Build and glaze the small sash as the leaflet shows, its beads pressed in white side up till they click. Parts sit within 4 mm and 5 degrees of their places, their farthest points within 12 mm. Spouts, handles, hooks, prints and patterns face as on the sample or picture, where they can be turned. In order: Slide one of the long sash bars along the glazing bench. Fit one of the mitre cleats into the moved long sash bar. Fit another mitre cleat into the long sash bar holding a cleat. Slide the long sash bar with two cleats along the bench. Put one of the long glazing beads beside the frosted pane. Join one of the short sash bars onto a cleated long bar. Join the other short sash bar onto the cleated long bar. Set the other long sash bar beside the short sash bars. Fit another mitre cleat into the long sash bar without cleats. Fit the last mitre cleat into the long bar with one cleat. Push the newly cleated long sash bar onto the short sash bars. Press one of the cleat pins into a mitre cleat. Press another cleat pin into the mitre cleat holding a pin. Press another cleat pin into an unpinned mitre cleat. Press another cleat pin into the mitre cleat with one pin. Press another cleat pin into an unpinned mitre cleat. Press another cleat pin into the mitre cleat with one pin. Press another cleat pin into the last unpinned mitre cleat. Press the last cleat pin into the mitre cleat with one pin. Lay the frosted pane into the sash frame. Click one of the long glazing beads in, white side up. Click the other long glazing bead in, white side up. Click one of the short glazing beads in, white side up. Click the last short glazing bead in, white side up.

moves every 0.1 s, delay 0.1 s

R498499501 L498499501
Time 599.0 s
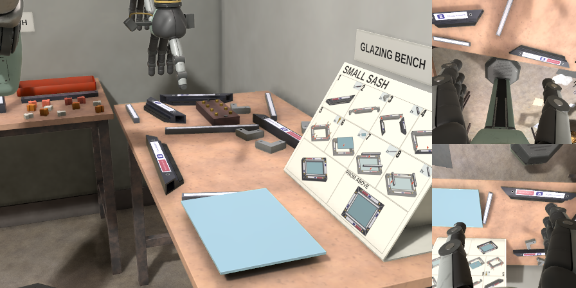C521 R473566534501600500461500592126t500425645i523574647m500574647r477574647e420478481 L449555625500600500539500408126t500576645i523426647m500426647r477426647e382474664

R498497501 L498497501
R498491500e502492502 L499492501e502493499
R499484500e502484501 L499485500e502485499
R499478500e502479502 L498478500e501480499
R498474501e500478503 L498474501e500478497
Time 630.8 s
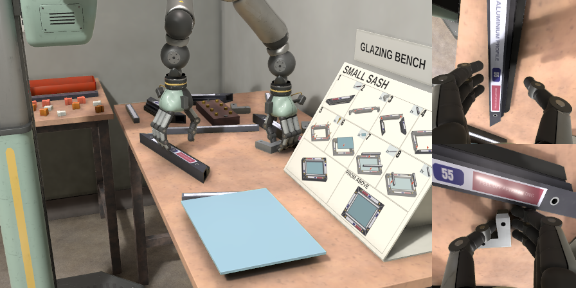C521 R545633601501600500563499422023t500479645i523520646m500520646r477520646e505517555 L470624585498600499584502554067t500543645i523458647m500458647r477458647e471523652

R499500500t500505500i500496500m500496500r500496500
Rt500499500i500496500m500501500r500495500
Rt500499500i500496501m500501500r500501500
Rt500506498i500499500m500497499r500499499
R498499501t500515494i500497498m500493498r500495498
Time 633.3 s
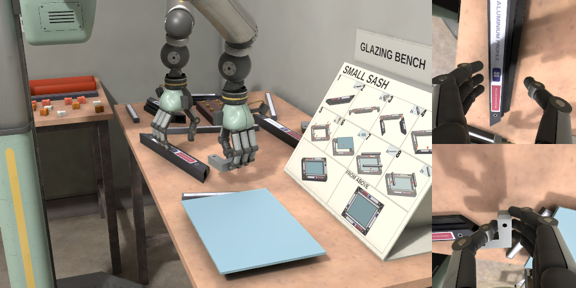C521 R509622539500600501554500416016t500484644i523516646m500517646r477517646e486510484 L470624584498600499584502554067t500543645i523458647m500458647r477458647e471523652

R495499495
hold
hold
hold
R500504500498499500500t500522489i500488495m500486495r500487495 L497506499499499500500
R502509500t500523489r500486495 L495513499
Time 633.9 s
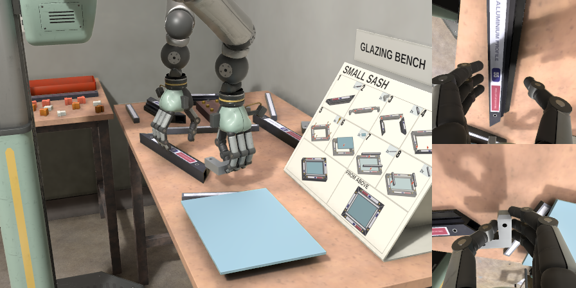C521 R508622537500600500554500416016t500484644i523516646m500517646r477517646e483510481 L470625585498600499584502554067t500543645i523458647m500458647r477458647e470523652

R502512500498499501500m500485494 L496518500500499501500
R501511500498498501500i500488495 L499519501t500498500i500502500m500502500r500502500
R500510501499499500500 L499516500t500497500
R499509501 L498509501t500493499i500504500m500504500r500504499
R498509501 L498505501t500498500i500502500m500502500r500502500
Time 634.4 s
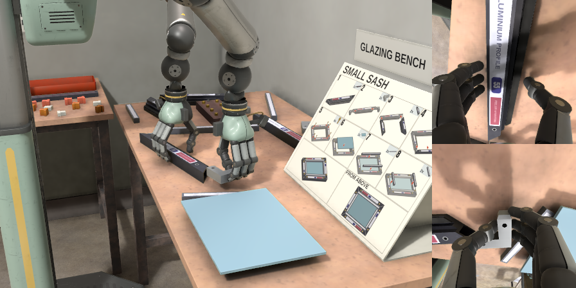C521 R509628536499600497556498417015t500484644i523515646m500517646r477516646e486512485 L469634584497600499583503555065t500542645i523459647m500459647r477459647e469529651

R498509501 Lt500496500i500505500m500505500r500505500
R498508501 L499501500t500495500i500505500m500505500r500505500
R499505501 L499501500i500505500m500505500r500505500
R499502501 Lt500495500i500505500m500505500r500505500
L498500500t500495500i500505500m500505500r500505500
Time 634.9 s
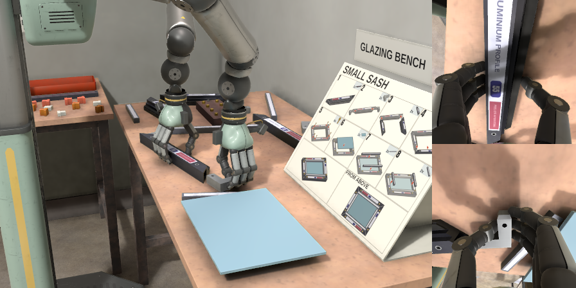C521 R509633537499600497556498417015t500484644i523515646m500517646r477516646e487515486 L469635584498600499583502555055t500537645i523465647m500465647r477465647e469530651

Lt500499500i500505500m500505500r500501500
Lt500494499i500503499m500503499r500503499
Lt500483496i500507498m500507498r500508498
Lt500473492i500512497m500512497r500513497
Lt500471491i500513497m500513497r500513497
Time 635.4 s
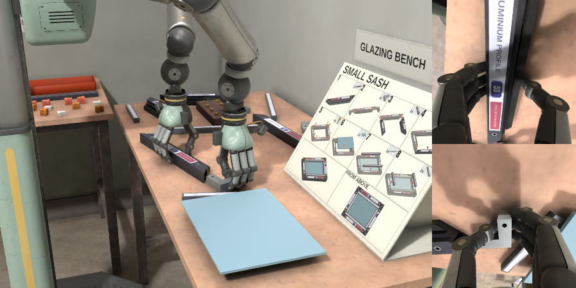C521 R509633537499600497556498417015t500484644i523515646m500517646r477516646e487515486 L469635584498600499583502555050t500536645i523469646m500468646r477468646e469530651

R496498505500499500500 Li500514497m500514497r500514497
R493498511499499501500 Lt500472492
R490499515499499501500 Lr500515497
R489499518
R486499520e510501515
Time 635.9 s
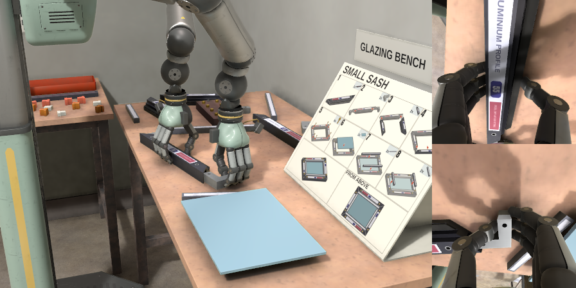C521 R506633541498600496557498418015t500484644i523515646m500517646r477516646e489515489 L469635584498600499583503555049t500535644i523469646m500469646r477468646e469530651

R485498522
R486498522
R487499521
R490499516
R493499511
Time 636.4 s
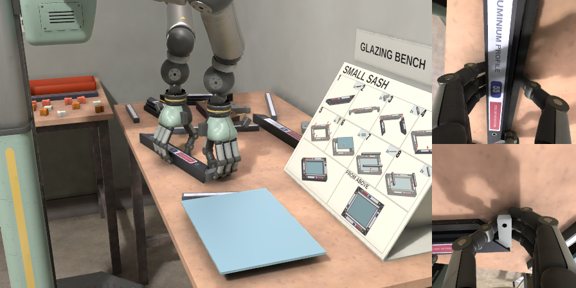C521 R499633553498600496557498418015t500484644i523515646m500517646r477516646e495517497 L469635584498600499583503555049t500535644i523469646m500469646r477469646e469530651

R495499506
hold
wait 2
R499499501t500512495i500494498m500492497r500492497
R500499499t500499500i500499500m500499500r500499500
Ri500501500m500501500r500501500
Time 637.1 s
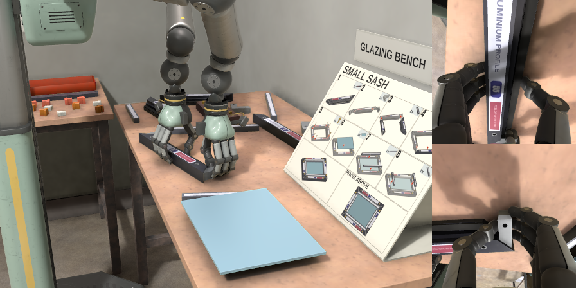C521 R498633554498600496558498418016t500484644i523516646m500518646r477517647e496517499 L469635584498600499583503555049t500535644i523469646m500469646r477469646e469530651

hold
Rt500500499i500501500m500501500r500501500
Ri500501500m500501500r500501500
Rt500497500i500503500m500503500r500503500
R499497500t500497500r500503500
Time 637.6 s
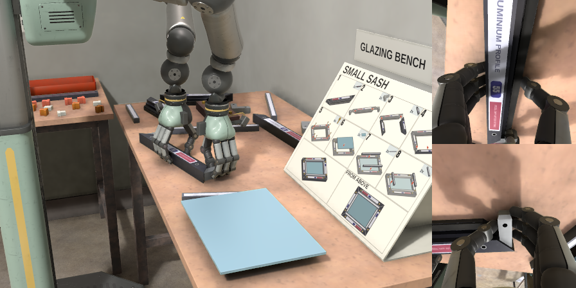C521 R499633554498600496557498418020t500482644i523518646m500520647r477519647e495517498 L469635584498600499583503555049t500535644i523469646m500469646r477469646e469530651

R499491500r500502500
R499485501t500498500i500499500m500499500
R499481500t500498500i500499500
R499481502500501500500t500497500i500502500m500501500r500501500
R500486511500506500500t500494501i500505501m500504500r500503500 L499498501
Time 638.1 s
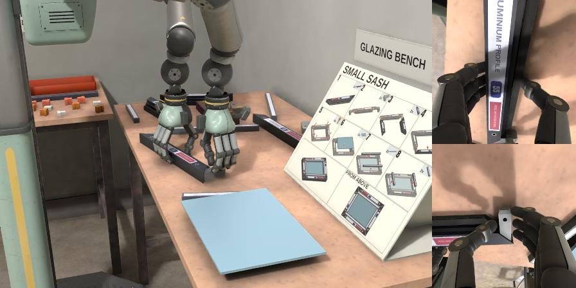C521 R499628554498600496557498418025t500479644i523519646m500521647r477522647e495514497 L469635584498600499583503555049t500535644i523469646m500469646r477468646e469530651

R502491523501513499500 L498495501500501500500
R505491537501521499500i500504500e515498530 L491491504500505500500
R506489547501526499500t500498500 L483489507500511500500
R505489546501525498500 L473493510500517500500
R503492538501521498500 L468497512500520499500
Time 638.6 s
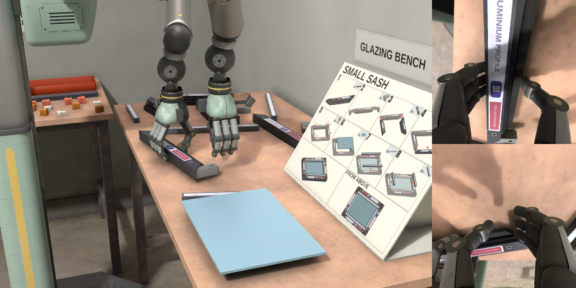C521 R501622569499600499531499405034t500474645i523525647m500525647r477525647e500513508 L465633585497600499588503548049t500535644i523468646m500468646r477468646e470529652

R502494525501515499500 L476504508500515499500e500498501
R501496515501509500500 L490509503501506500500
R501498507500504500500 L497506500
hold
L499500501500500500500
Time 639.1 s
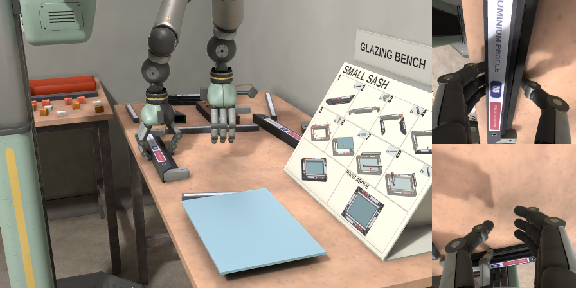C521 R503619581500600500507500400034t500473645i523525646m500525647r477525647e503513518 L456635589498600500596502529049t500535644i523468646m500468646r477468646e469529652

hold
L499501501t500479495i500511498m500511498r500511498
Lt500493499i500504500m500504500r500504500
Lt500501500i500499500m500499500r500499500
L499500501
L499498501i500499500m500499500r500499500
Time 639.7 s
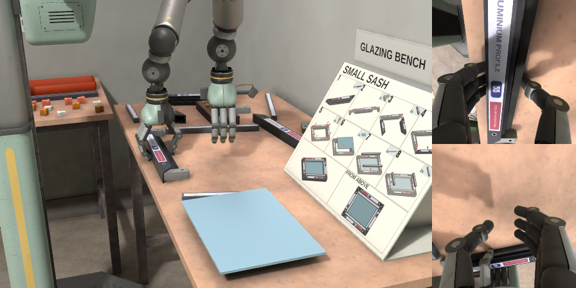C521 R503619581500600500507500400034t500473645i523525646m500525647r477525647e503513518 L456635589498600500596502529051t500536644i523468647m500468647r477468646e469529653

L499489500t500501500i500499500m500499500r500499500
L499478501t500502500i500497500m500497500r500497500
L499469506500499500500t500503500i500496500m500497500r500496500
R498499502 L501465513500497500500t500501500i500498500r500498500
R497499511 L503473526500493500500t500504500i500495500m500495500r500495500e501480529
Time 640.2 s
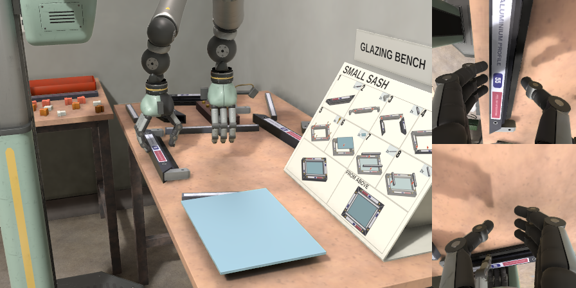C521 R503619581500600500507500400034t500473645i523525646m500525647r477525647e503513518 L456627589498600500596502529056t500538644i523465647m500465647r477465646e470524655

R496499523 L505487540500489499500t500505500i500494500m500494500r500494500e499475536
R494500538 L507495549500487499500r500495500e495478543
R492500549 L508498552500486500500e490489551
R490499554 L508499554500485500500e486492553
R490499554 L507500554500486500500t500501501e481496552
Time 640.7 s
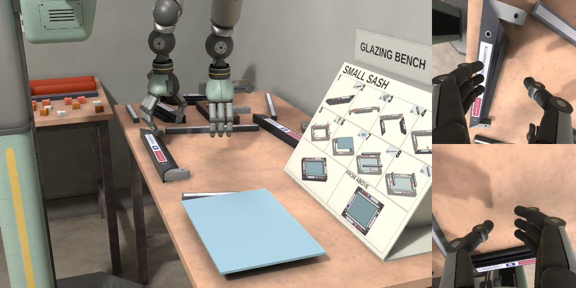C521 R501619596500600500507500400034t500473645i523525646m500525647r477525647e506514533 L460619611499600499588501548066t500543644i523459647m500459647r477459646e469513676

R491498554 L508498552500486500500e476499554
R491499554 L508500553500486500500e472500552
R491500553 L507501553501486500500
R492500551 L507499552501486499500
R493505543 L508499551500485499500
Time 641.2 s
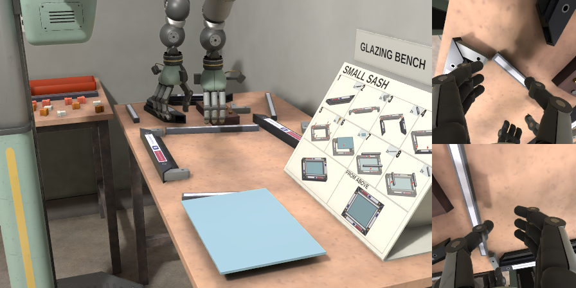C521 R497619626500600499507499400034t500473645i523525646m500525647r477525647e503517561 L465620640499600499572501570068t500544645i523458647m500459646r477459646e455511704

R494511534 L509499552500485500500
R496513519 L508499551501486500500
R498512507 L509499552501486500500e469494526
R500507500 L508499550501486500500e471495522
L509498549501486499500e473496518
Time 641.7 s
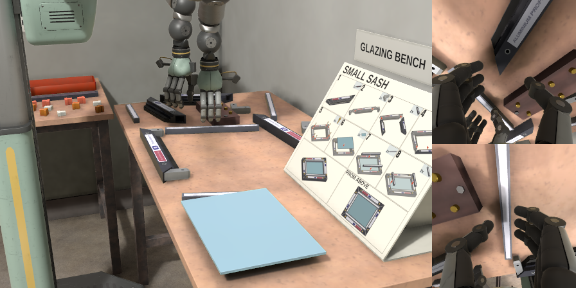C521 R495625642500600499507499400034t500473645i523525646m500525647r477525647e497522577 L470620670499600499550501587068t500544645i523458647m500459646r477459646e437509723

L508499551501486499500e474497516
L508499552500486500500
L509499551500485500500
L509499550501486500500
L509499551501486500500
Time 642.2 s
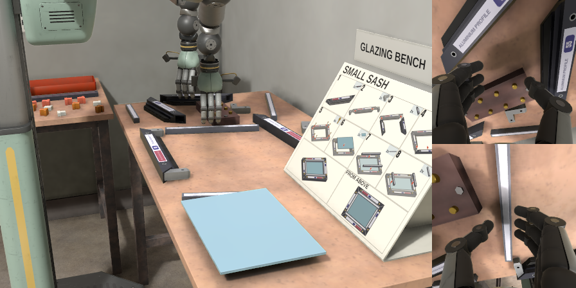C521 R495625642500600500507500400034t500473645i523525646m500525647r477525647e497522577 L475620698500600500524500597068t500544645i523458647m500459646r477459646e422508731

L509499549501486499500
L507503543501488499500e497501502
L505507534501490500500
L503510519501494500500
L501511507
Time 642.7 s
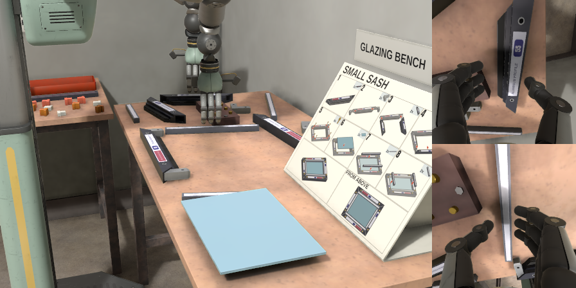C521 R495625642500600500507500400034t500473645i523525646m500525647r477525647e497522577 L480622724500600501501499600068t500544645i523458647m500459646r477459646e418509733

L500506501
R499499498
hold
hold
hold
hold
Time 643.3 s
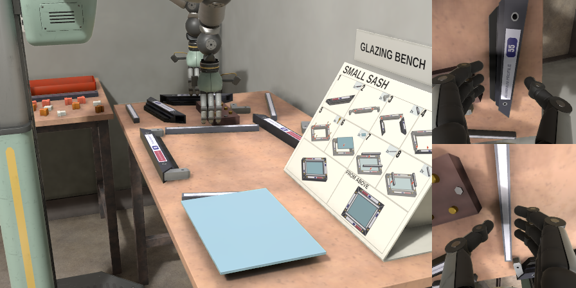C521 R495625642500600500507500400034t500473645i523525646m500525647r477525647e497522577 L480625726500600501499499600068t500544645i523458647m500459646r477459646e419510733

R500500498 L500499498
R500500497 L500498497
hold
hold
hold
R502506497501501499500
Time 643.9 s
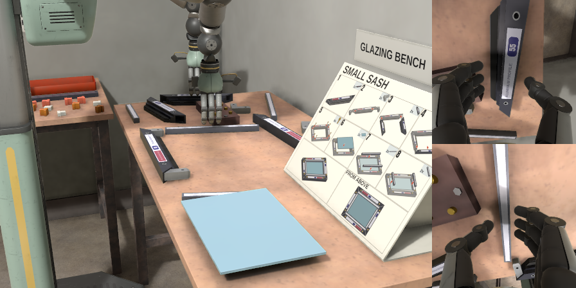C521 R495626642500600500507500400034t500473645i523525646m500525647r477525647e498522576 L480625725500600501499499600068t500544645i523458647m500459646r477459646e419510733

R504513496501502499500
R502514497
R500511499t500502500i500499500m500498500r500497499
R499507499t500505500i500495500m500495500r500494499
Rt500505500m500495500r500494500
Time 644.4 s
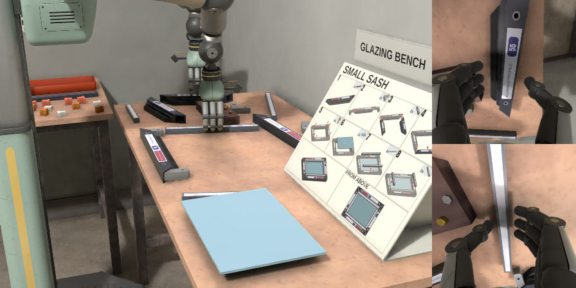C521 R496632641500600500505500400033t500474645i523525646m500524647r477523647e497526576 L480625725500600501499499600068t500544645i523458647m500459646r477459646e419510733

R499500499t500505500i500495500m500495500r500495500
R500500498t500505500i500495500m500495500r500495500
R500501498t500505500i500495500m500495500r500495500
Rt500505500i500495500m500495500r500495500
R499500499t500500499i500495500m500495500r500499500
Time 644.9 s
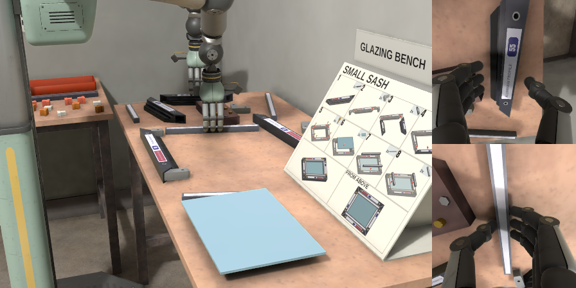C521 R497633641501600500505500400019t500481645i523517646m500517647r477516647e497526576 L480625725500600501499499600068t500544645i523458647m500459646r477459646e419510733

Rt500499500i500498500m500499500r500501500
Rt500509497i500497499m500496499r500496499
Rt500518493i500494497m500493497r500491497
R499498499t500523490i500491496m500490496r500488496
R499489499
R500478497500501500500i500490496m500489495
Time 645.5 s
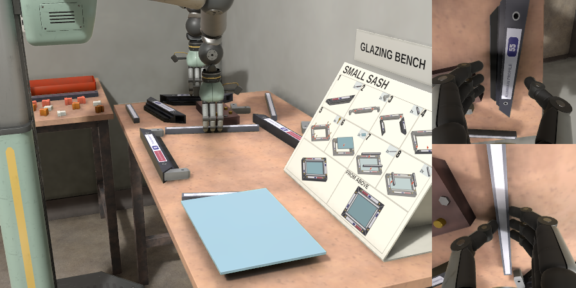C521 R496633641501600500505500400015t500482644i523515646m500515647r477515647e497527576 L480625726500600501499499600068t500544645i523458647m500459646r477459646e419510733

R503470490500506500500t500520491r500488495
R505468482500511500500
R511478467500519500500
R516490456500526500500
R518497449500531500500e511496455
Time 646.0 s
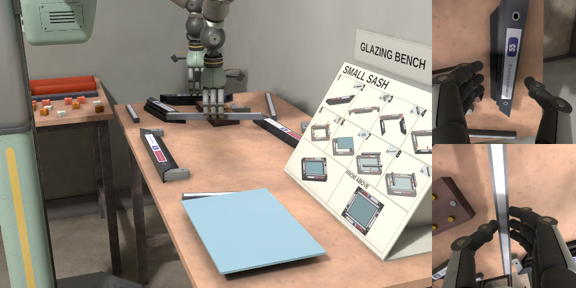C521 R499620633501600500488500401015t500483644i523515646m500515646r477515647e502520566 L480625726500600501499499600068t500544645i523458647m500459646r477459646e419510733

R518499448500532501500e509489457
R519499447500532500500
R518499447500532500500
R518499448500531501500
R518500447500528501500
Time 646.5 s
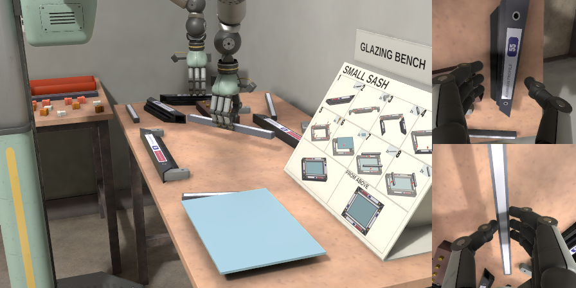C521 R510619602501600500430501429015t500483644i523515646m500515646r477515646e506518533 L480625726500600501499499600068t500544645i523458647m500459646r477459646e419510733

R519499447500525500500
R519499447499522500500
R518499449499518500500
R518499448500515500500e487496461
R518499448500511500500e486494464
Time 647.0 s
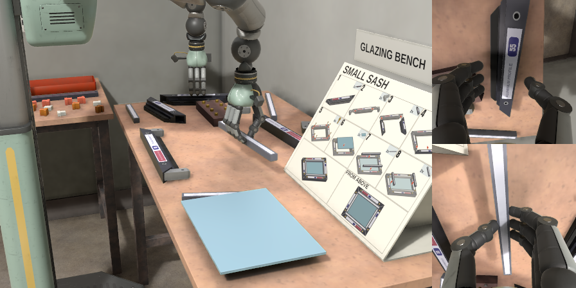C521 R520619576500600500408500462015t500483644i523515646m500515646r477515646e502518513 L480625725500600501499499600068t500544645i523458647m500459646r477459646e419511733

R518499448500508500500e486495468
R519500448e485496470
R519499448500502499500
R519499448
R518499448
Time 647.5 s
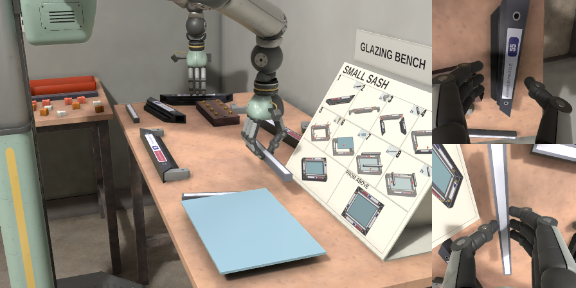C521 R530619548500600500403500474015t500483644i523515646m500515646r477515646e493515494 L480625725500600501499499600068t500544645i523458647m500459646r477459646e419510733

R518499449
R518500450
R515506456
R512514465
R507523479 L499500500
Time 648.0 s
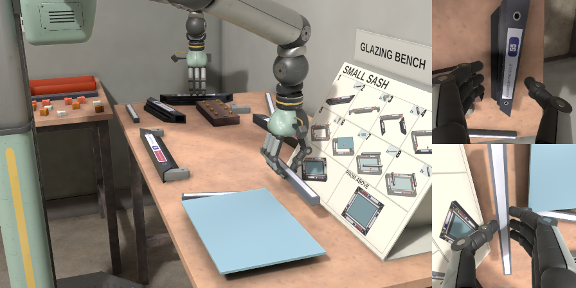C521 R540620521500600500403500474015t500483644i523515646m500515646r477515646e485515484 L480625725500600501499499600068t500544645i523458647m500459646r477459646e419510733

R502528491
R500523498
R499514501
R499505501
hold
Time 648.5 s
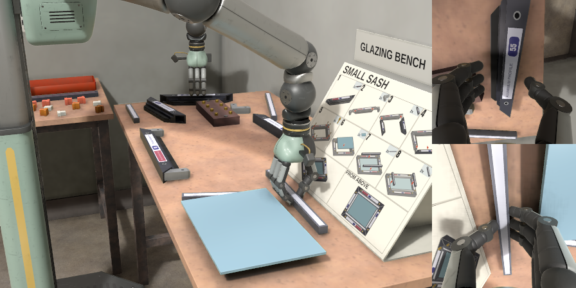C521 R542633515500600500403500474015t500483644i523515646m500515646r477515646e487520486 L480625725500600501499499600068t500544645i523458647m500459646r477459646e419510733

R499500500500500500500
hold
Rt500515494i500492497m500492497r500491497
R499499500t500505498i500497499m500497499r500497499
Rt500499500i500501500m500501500r500501500
